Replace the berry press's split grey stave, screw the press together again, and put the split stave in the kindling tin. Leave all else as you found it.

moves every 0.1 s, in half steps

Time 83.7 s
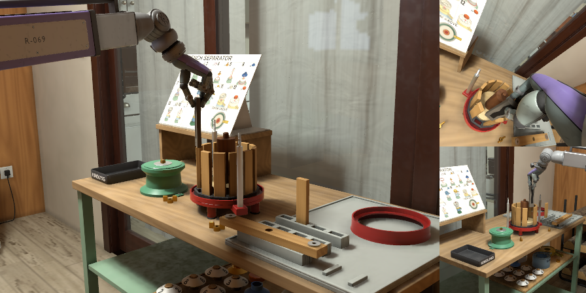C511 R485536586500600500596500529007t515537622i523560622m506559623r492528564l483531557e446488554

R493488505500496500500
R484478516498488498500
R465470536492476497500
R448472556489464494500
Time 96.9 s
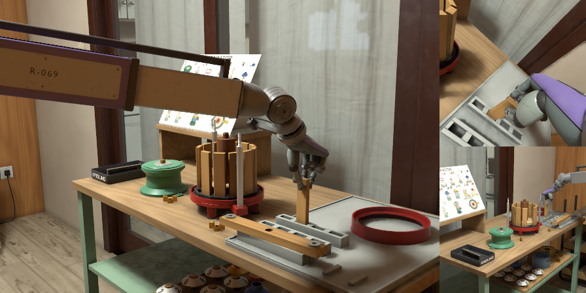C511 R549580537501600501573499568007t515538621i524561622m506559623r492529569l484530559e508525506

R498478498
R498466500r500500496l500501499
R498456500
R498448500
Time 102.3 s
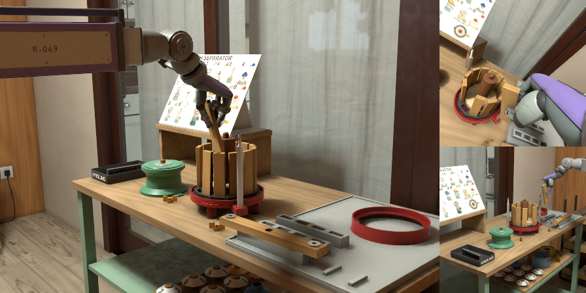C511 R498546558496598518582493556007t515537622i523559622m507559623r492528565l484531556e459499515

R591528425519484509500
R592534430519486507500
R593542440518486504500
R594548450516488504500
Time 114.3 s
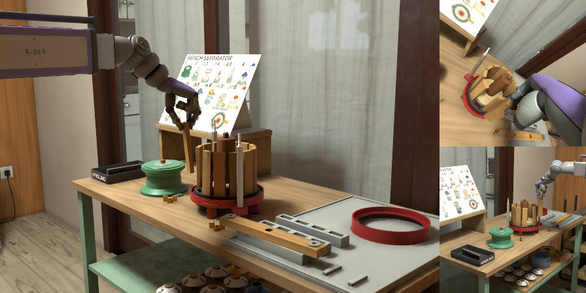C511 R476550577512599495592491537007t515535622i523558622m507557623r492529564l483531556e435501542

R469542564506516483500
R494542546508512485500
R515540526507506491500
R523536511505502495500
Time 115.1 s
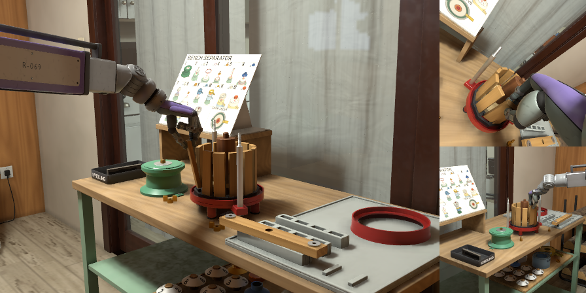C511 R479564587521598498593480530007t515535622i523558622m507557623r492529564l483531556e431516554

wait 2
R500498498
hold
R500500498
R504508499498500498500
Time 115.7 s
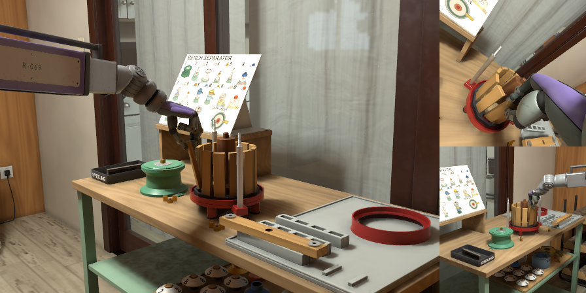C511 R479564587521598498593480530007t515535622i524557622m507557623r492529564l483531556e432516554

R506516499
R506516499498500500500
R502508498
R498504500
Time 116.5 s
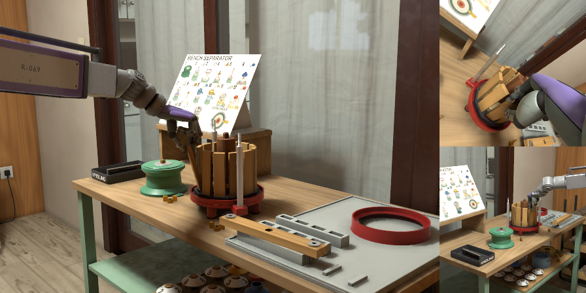C511 R479567588521598497593481530007t515535622i524557622m506556622r492529564l483531556e432519555

R525504493505500521500
R534506490505498525500m499491496
R533506492505498525500
R527506498501500520500
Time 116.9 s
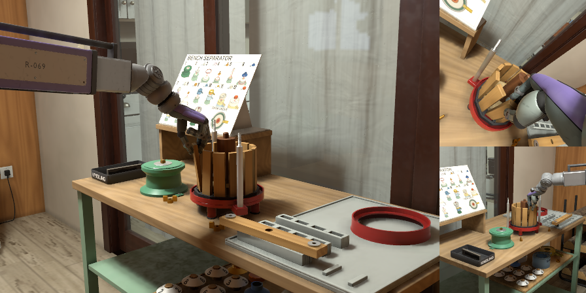C511 R484568587506600500595495531007t515535622i524557622m506556622r492529564l483531556e441516554

R522508501500500516500
R512510500499500510500
R506508499
hold
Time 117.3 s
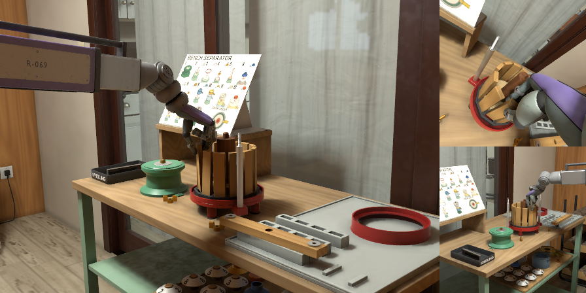C511 R486569587500600499595500530007t516535622i524557622m506556622r492529564l483531556e447515555

hold
hold
R492498497499500496500
R486494496497500490500
R480488497498500484500
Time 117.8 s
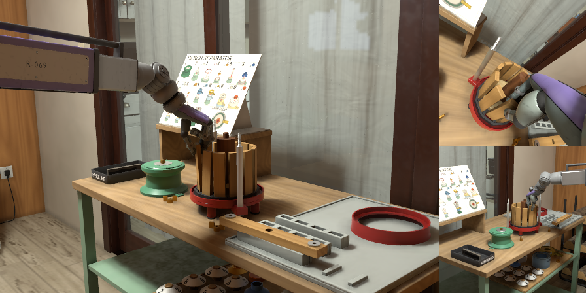C511 R485568587504600498595497530007t516535622i524557622m506556622r492529564l483531556e445515555

R478484497498500482500
R478484499498502482500
R480484497498502482500
R480484499498500482500
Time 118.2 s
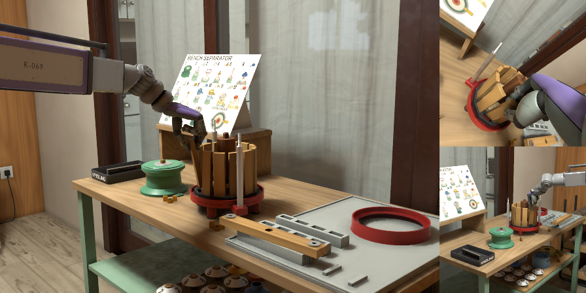C511 R481565587517599497594485530007t516535622i524557622m506556622r492529564l483531556e436516555

R482486498500500486500
R488490498499500492500
hold
hold
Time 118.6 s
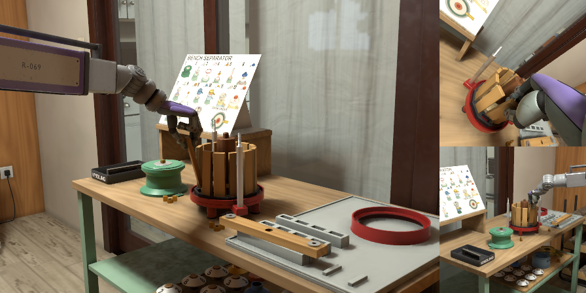C511 R479564587522597496593480530007t516535622i524557622m506556622r492529564l483531556e432516555

hold
hold
R504510497499500504500
R508520497499500508500
R508520497
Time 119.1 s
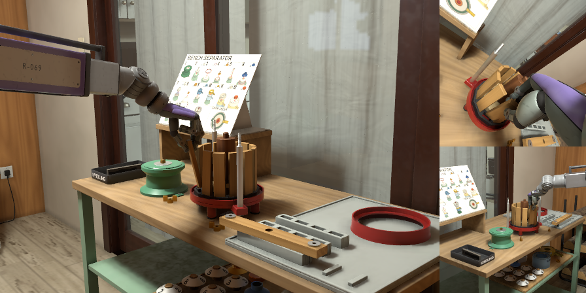C511 R480567587519598496594483530007t516535622i524557622m506556622r492529564l483531556e433517555

R504508499
R496502499
R494500503
R492502503
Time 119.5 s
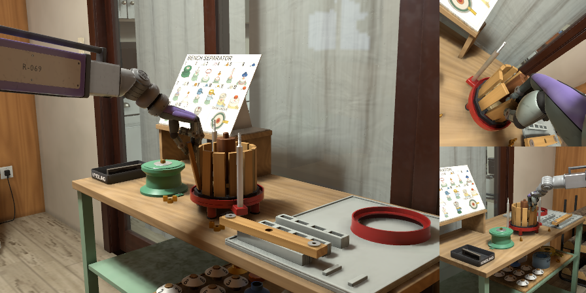C511 R479568588519598496594483530007t516535622i524557622m506556622r492529564l483531556e433518556

R494502501500500502500
R506500497503500510500
R523498493505500521500
R532498490507498525500t501518492m500492496
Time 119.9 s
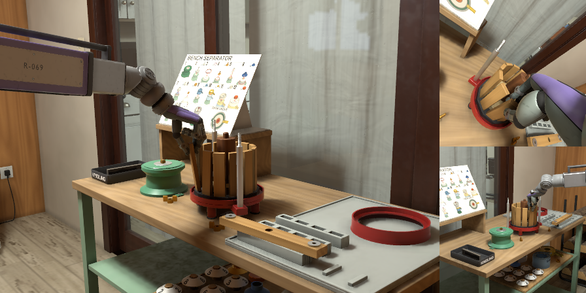C511 R481568587510599498595491530007t516535622i524557622m506556622r492529564l483531556e437517555

R531500492505498523500
R527502496501500520500
R522504499498500516500
R512504500
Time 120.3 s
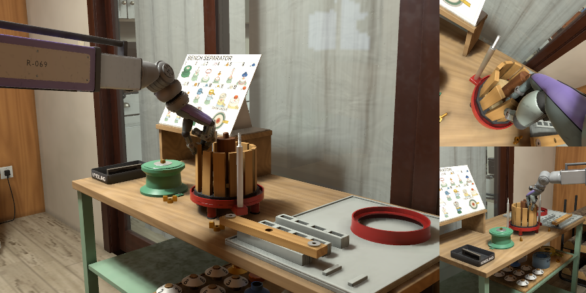C511 R486569587497600498595503531007t516535622i524557622m507556622r492529564l483531556e447514555

R504504499499500504500
Rt500517493m499491496
hold
hold
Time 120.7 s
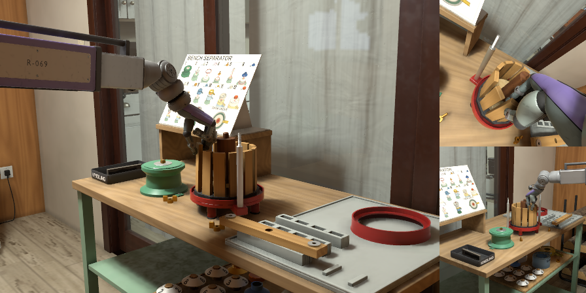C511 R486569587496600498595504531007t515535622i524557622m507556622r492529564l483531556e449514555

R492498497499500494500
R486494496498500488500
R480490497498500484500
R478484497498502482500
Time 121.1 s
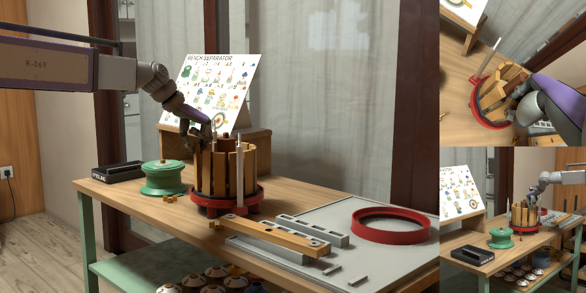C511 R484568587504600497595497530007t515535622i524557622m507557623r492529564l483531556e444515555

R476482499498502482500
R478484499498500482500
R480486499498500484500
R482486498498500486500
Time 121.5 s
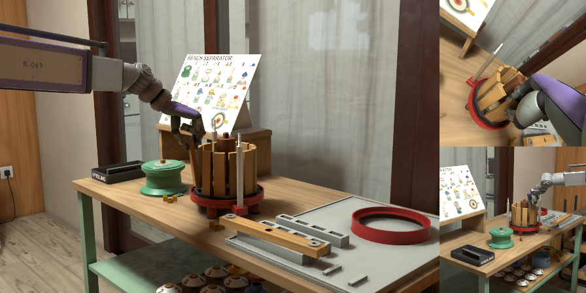C511 R480565587516599495594486530007t515535622i524557622m507557623r492529564l483531556e435515555

R490490499499500490500
R496494497501500496500
hold
hold
hold
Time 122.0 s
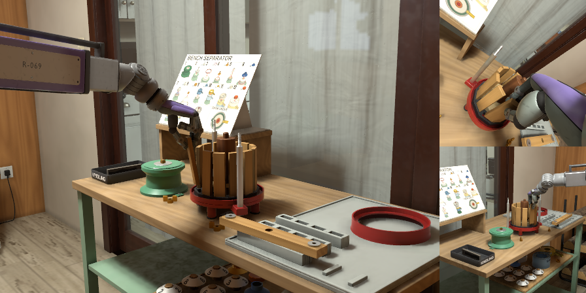C511 R479564587519598495594483530007t515535622i524557622m507557623r492529564l483531556e433515555

R502508498501500496500t502517493i498494498
R504516499499500492500
R502516498499500492500
R500508498501500496500
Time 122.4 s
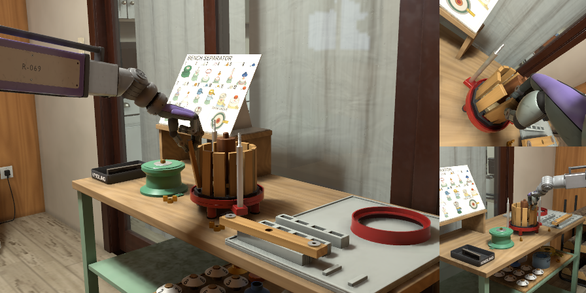C511 R480566587523597495593480530007t516535622i523558622m507557623r492529564l483531556e432518556

R496502499
R494500501
R492500503
R494500503500500502500t501516494m499490495
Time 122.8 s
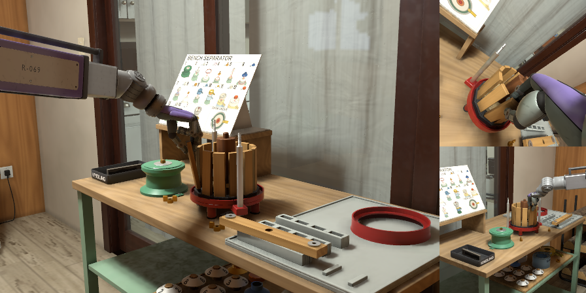C511 R479567588523597495593479530007t516535622i523558622m507557623r492529564l483531556e431519556

R508500497503500510500
R523498493505498521500
R532498490507498525500
R529500492505498525500
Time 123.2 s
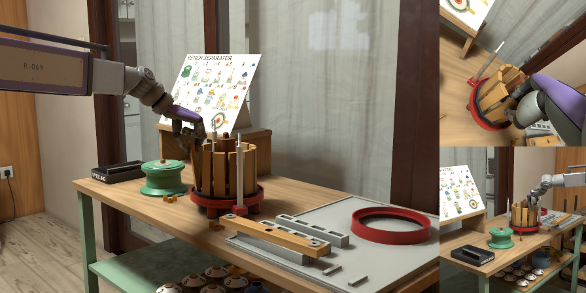C511 R481568587512599498595489530007t516535622i523558622m507557622r492529564l483531556e438517555

R527504496501500520500
R522506499500500516500
R512504500
hold
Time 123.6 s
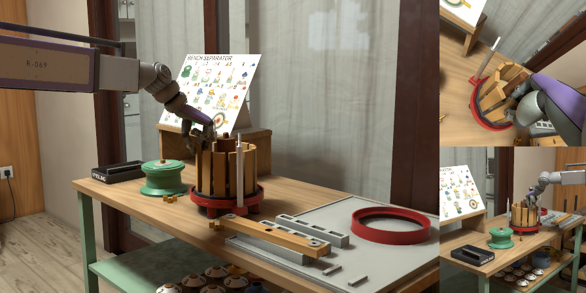C511 R485569588501600498595500530007t516535622i523558622m507556622r492529563l483531556e446515555

hold
R503504496
R503510496
R503512496
R501514496
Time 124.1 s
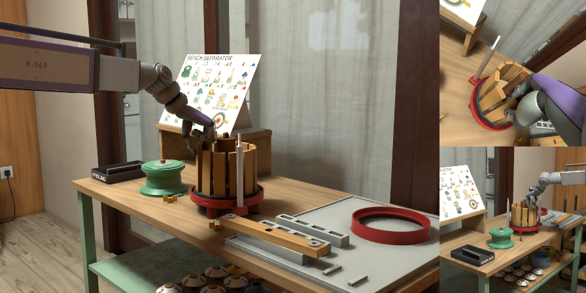C511 R486570587501600498595500530007t516535622i523558622m507556622r492529563l483531556e446516555

R501508496498500500500
R501504496
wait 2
Rt500508497i500497499m499495498
R500500498t500499500i500499500m499500500r500500499
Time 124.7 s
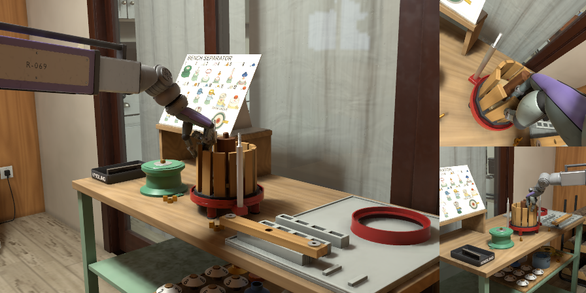C511 R486570587501600498595500531007t516535622i523558622m507556622r492529563l483531556e446517555

Ri500501500m500501500r500500499
Rr499500500
R500492498t500500499i500501500m501501500r499500500
R501484496t500499500i500502500m500501500r500501500
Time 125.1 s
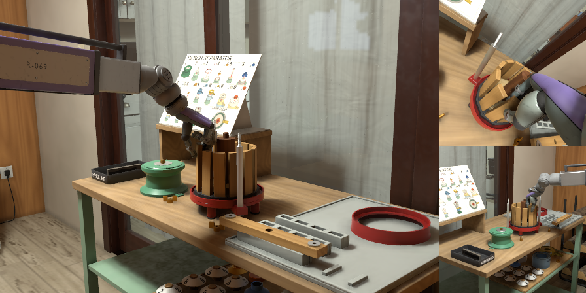C511 R486570587501600497595500530011t516533622i523560622m507558623r492528564l483531556e446517556

R503466494t500496500i500504500m500504500r501500500
R509452491
R522434483503496496500i500504500m500506500r500500503l500500502
R538424471503492492500i500503501r499500503l500500508
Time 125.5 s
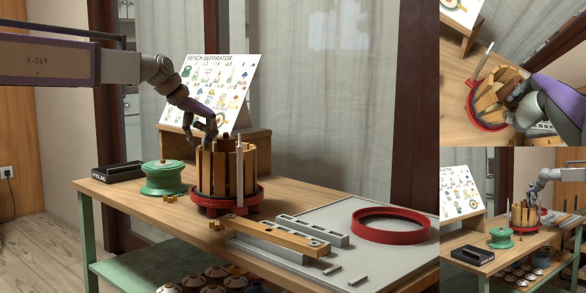C511 R488562586502600498595499531019t516529622i523564622m507563623r493529565l483531557e448510554

R560424456503490490500t499500500r499501509l500501510
R578430442504488486500m499502500l500500505
R594442434506484485500r499501504l500500505
R598454431508482483500r499501503l500500504
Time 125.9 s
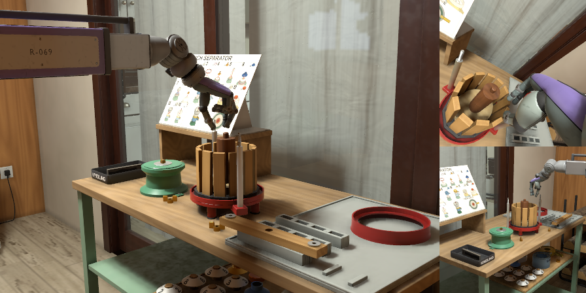C511 R502548576510600501592491539022t515529622i523566623m506566623r492530573l482531565e457500542

R603470427508482483500r499501503l500501505
R601486427508484483500r500501503l500501502
R598514429508484483500r500501502l500501502
R596536430508484483500l500501502
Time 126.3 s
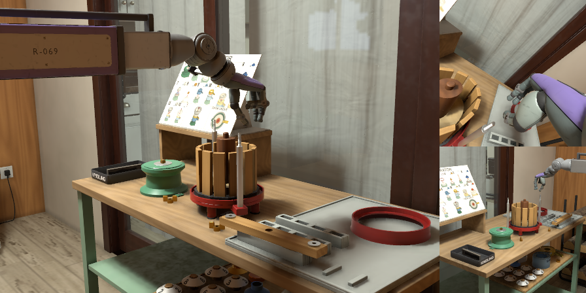C511 R523545563520598509584479549022t515529622i523566623m506566623r491531577l482532569e472502526

R594556432508484483500
R592566434508484485500
R590570433510484485500
R590570433510486485500
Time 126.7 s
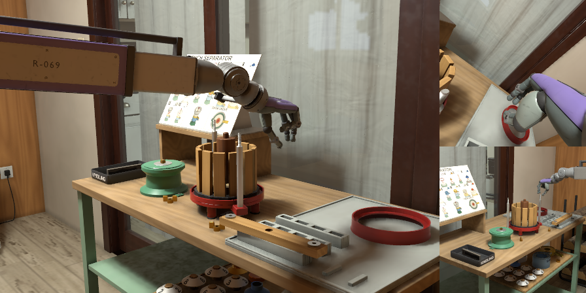C511 R542558551528594517576467557022t515529622i523566623m506566623r491531578l482532570e487516511

R590570433510486485500
R591570436510484487500
R591568436510484487500
R591568436510484487500
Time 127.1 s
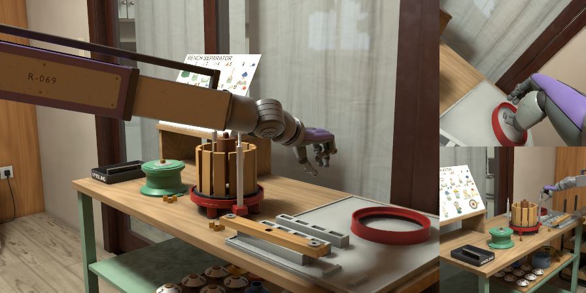C511 R561572538534590527566457561022t515529622i523566623m506566623r491531578l482532570e505532497

R589568435512484487500
R589568437512484487500
R583566441512486487500
R576562446510488489500
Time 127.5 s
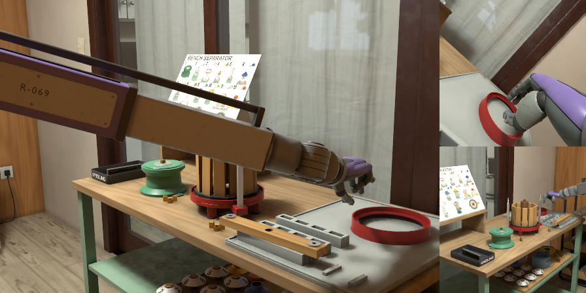C511 R579586526537585537556447564022t515529622i523566623m506566623r491531578l482532570e524550483

R554556461507492493500
R533546476505494495500
R513532490
R503518496
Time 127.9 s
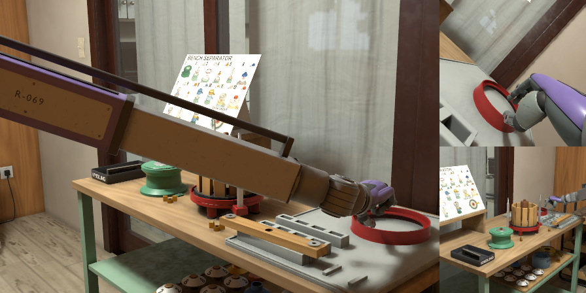C511 R587595521539582543550442564022t515529622i523566623m506566623r491531578l482532570e533561476

hold
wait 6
R498498500
hold
hold
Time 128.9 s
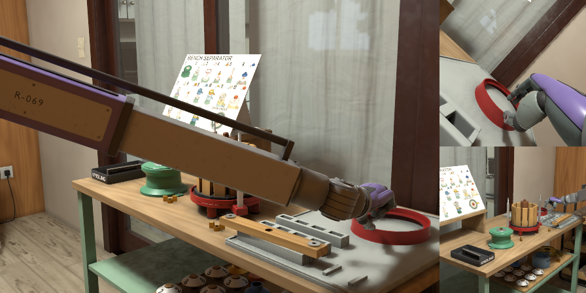C511 R587597521539582542551443564022t515529622i523566623m506566623r491531578l482532570e533562476

R497506506
R496516512
R497524510
R497526504
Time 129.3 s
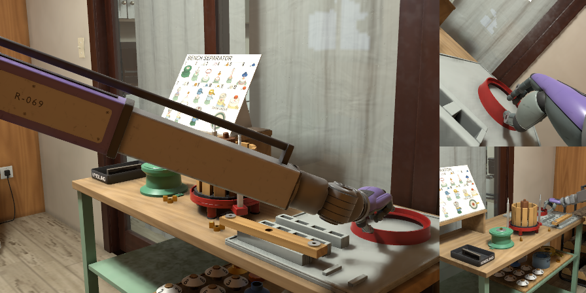C511 R587600523539582542551443564022t515529622i523566623m506566623r491531578l482532570e533565477

R498524500
R498520500
hold
R498502498
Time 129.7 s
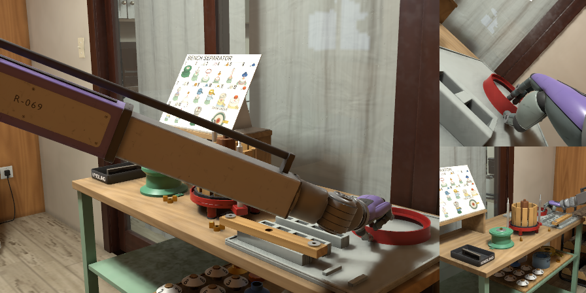C511 R587604523539582542551442564022t515529622i523566623m506566623r491531578l482532570e533569477

R498498498
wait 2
Rt500503500i500496500m500497500
Rt500505500i500495499m500496500
Ri500495499m500496500
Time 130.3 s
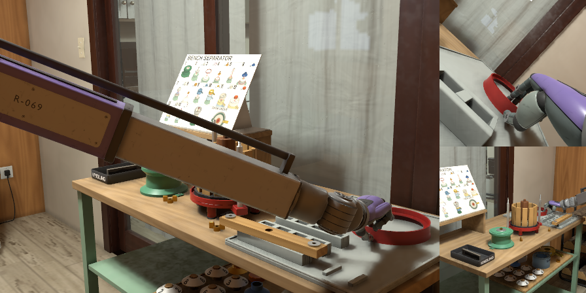C511 R587604522539582542551443564017t515532622i523563623m506564623r491531578l482532570e533569477

Rt500504500i500496499m500496500
Rt500504500i501499500m500496500
Rm500496500
Rt500499500m500496500
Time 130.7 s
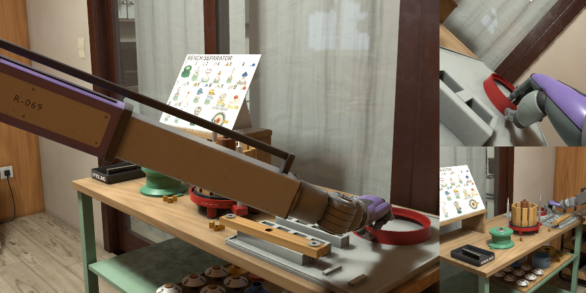C511 R587604522539582542551443564009t515536622i524560622m506559623r491531578l482532570e533569477

Ri500499500m500496500
Rm500496500
Rm500495500
Ri500496499m500497500
Ri500495499m500501500
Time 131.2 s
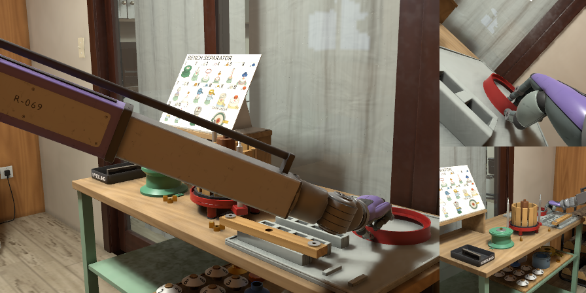C511 R587604523539582542551443564008t515534622i524559622m506554623r491531578l482532570e533568477

Rt500501500i500499500m500498499
Rt501509497i499497499m500495498r500499498l501500499
Rt501510497r500499496l501499497
Rt501508498i499496499l501499496
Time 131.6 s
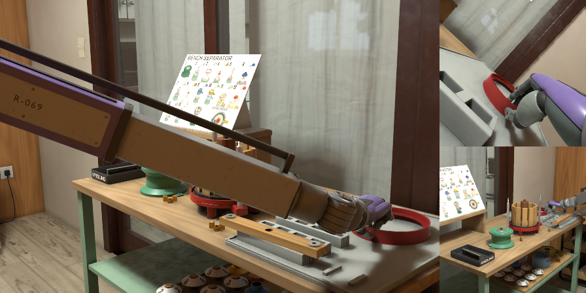C511 R587604522539582542551443564004t515536621i524557622m507554623r491531576l482532568e533568477

Rt500506498m499495498r500499496
Rr500499496
Rt500507498i499496499m499494497l501500499
Rt501508497i499496499m500494497r500500497l501500498
Rt501510497i499495499m500493497r500500497
Rt501511496r500500496l501500498
Rt501512495i499495498m499492496
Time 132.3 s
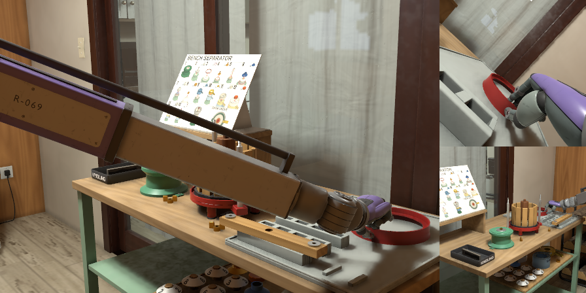C511 R587604522539582542551443564003t515537622i524556622m507553623r492530571l483531563e533568477

Rt501513495i499494498m499491495r500500496l501500498
hold
R500490500t501515494i499494498m498489494r500500496l501500498
R498480500
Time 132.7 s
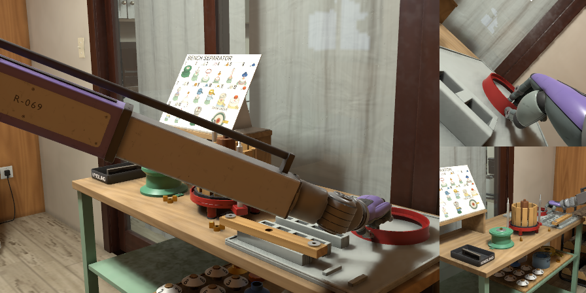C511 R587604522539582542551443564003t515537621i524556621m507553623r492530568l483531561e533568477

R498468500t501517493i498493498m498488494r500500496l501500499
R498462500
R489456505500498500500t502519492i498491497m500488494r500500497l501500499
R478454511500496500500
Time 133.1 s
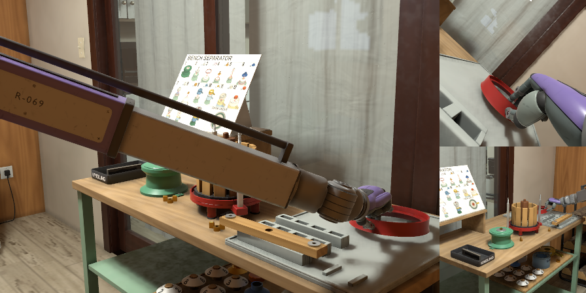C511 R586597523538582542551443565002t514537621i523556622m504552623r492530566l483531559e533562478

R465454518502496498500
R459454519502494498500r499500498l500500499
R457454520502494498500
R457454522502492500500
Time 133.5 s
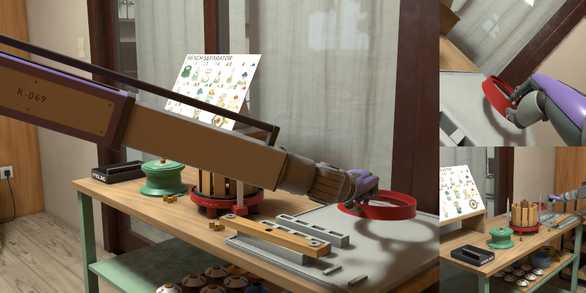C511 R579589527537582544548443566002t514537621i523556621m502552623r492529564l483531557e527555480

R455454522500492500500
R457456522500492500500
R457454522502494498500
R457454522502494498500t501519492
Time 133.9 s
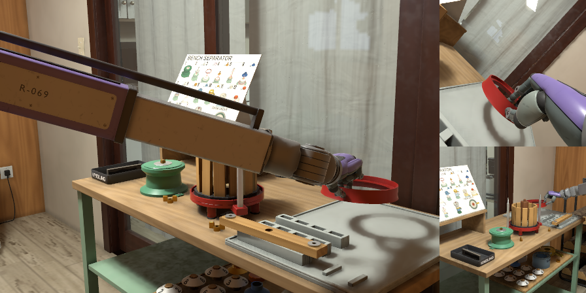C511 R570581531535582545545443569002t514537621i523556621m502552623r492529564l482531557e520547483

R455454522502494498500
R457456522502492500500
R457456522502492500500
R457456520500492500500
